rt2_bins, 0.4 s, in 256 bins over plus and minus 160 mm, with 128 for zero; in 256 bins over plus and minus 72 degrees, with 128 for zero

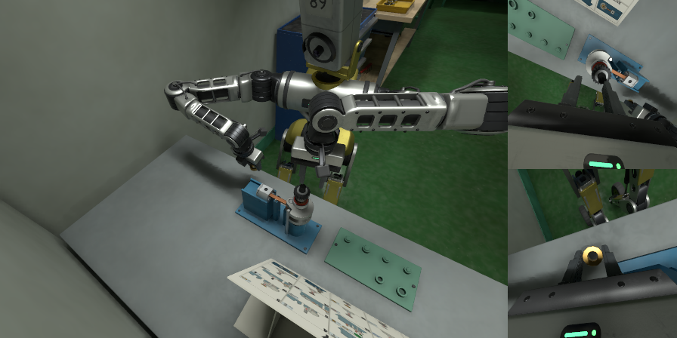R 226 -193 90, -32 10 -94, 29 96 0, 34. L 385 42 280, 0 0 -100, 5 -100 0, 39. Base. Camera 786 74 764, -60 -29 -75, -38 92 -5

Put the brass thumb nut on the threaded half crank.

0 166 169 177 128 128 130 199 116 196 109 128 128 128 166 128 128 128
